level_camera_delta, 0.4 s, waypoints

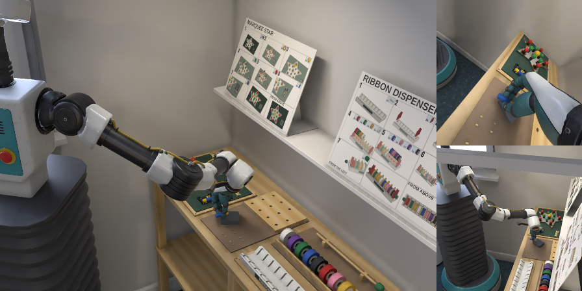R 28 1102 1472, 5 100 -8, -52 9 85, 9, tips 16 34 125, 24 59 125, 7 58 126, -10 42 56, -22 42 51. Base. Camera 1160, 1 49 87, 100 -1 0

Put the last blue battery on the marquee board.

R452499615484502490491t500510496i499496499m500494498r499501499l500500500 B500500500
